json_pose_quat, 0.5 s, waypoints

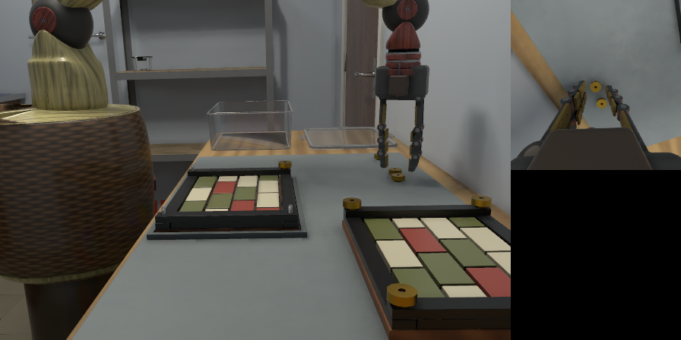R 660 -339 60, 0 0 -100, -74 67 0, 42. Camera 140 -1132 268, 26 93 -24, 96 -28 -3
{"arm": {"position": [0.660, -0.339, 0.060], "rotation": [0.002, -0.407, 0.913, 0.000], "gripper": 0.042}}

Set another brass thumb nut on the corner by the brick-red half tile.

{"arm": {"position": [0.661, -0.340, 0.038], "rotation": [0.002, -0.480, 0.877, -0.001]}}
